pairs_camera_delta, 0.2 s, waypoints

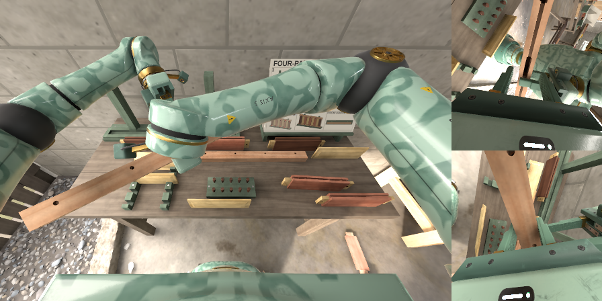R -128 2 398, -33 15 93, -47 -88 -2, 40. L -125 -63 410, 46 89 4, 34 -13 -93, 54. Base. Head 0 51. Camera 601, 0 -62 -78

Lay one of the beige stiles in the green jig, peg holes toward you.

R: position x=+0 y=-1 z=-1 rotation rx=+0.2 ry=+0.2 rz=-0.1 grip=-10 | L: position x=+14 y=+28 z=+1 rotation rx=-0.1 ry=+0.0 rz=-0.1 | head pan=-0.2 tilt=-0.1
